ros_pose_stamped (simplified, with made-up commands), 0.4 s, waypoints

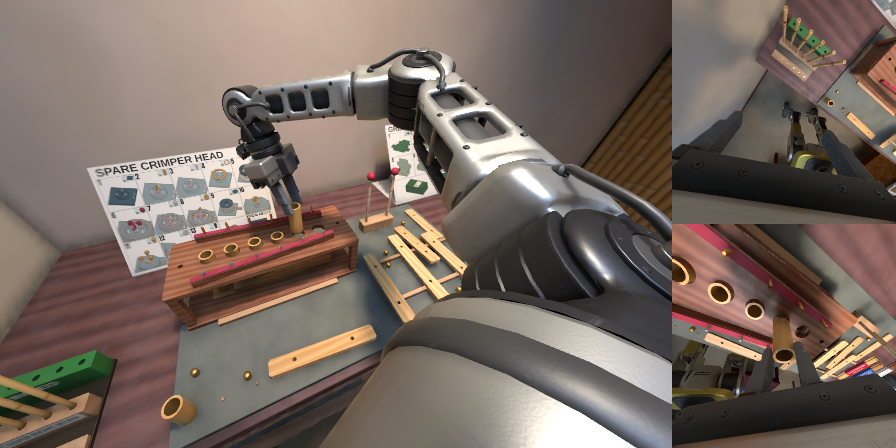R 459 -290 227, -29 -12 -95, 38 -92 0, 29. L 371 291 454, 0 0 -100, 0 -100 0, 110. Base. Head -46 40. Camera 99 -61 522, 53 -55 -64, -72 -70 0
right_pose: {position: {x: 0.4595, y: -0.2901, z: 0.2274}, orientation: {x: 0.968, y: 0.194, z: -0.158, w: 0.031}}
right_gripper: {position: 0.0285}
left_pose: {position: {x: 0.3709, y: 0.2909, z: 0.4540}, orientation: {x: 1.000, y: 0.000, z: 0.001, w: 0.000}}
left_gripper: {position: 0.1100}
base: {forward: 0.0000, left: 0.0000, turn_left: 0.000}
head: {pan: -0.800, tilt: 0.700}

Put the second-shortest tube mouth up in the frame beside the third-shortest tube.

right_pose: {position: {x: 0.4595, y: -0.2914, z: 0.2059}, orientation: {x: 0.968, y: 0.194, z: -0.158, w: 0.031}}
right_gripper: {position: 0.0185}
base: {forward: -0.0002, left: -0.0001, turn_left: 0.000}
head: {pan: -0.798, tilt: 0.700}
